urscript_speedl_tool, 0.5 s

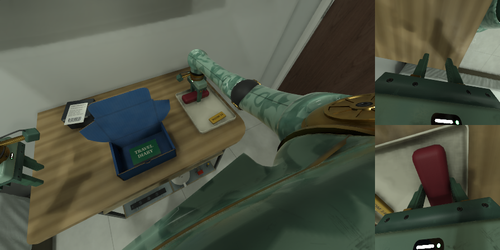R 44 562 589, -1 100 0, -47 -1 88, 55. L -436 435 132, 0 100 0, 47 0 -88, 40. Base. Camera 1381, 0 82 58, 100 0 0

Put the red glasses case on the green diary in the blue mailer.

speedl(in_tool([0.012, -0.017, -0.079, 0.00, 0.00, 0.00]), a=5) # right
rq_move(146) # right
speedl(in_tool([0.000, 0.000, 0.000, 0.00, 0.00, 0.00]), a=5) # left
rq_move(163) # left
set_base([0.000, 0.000, 0.000])
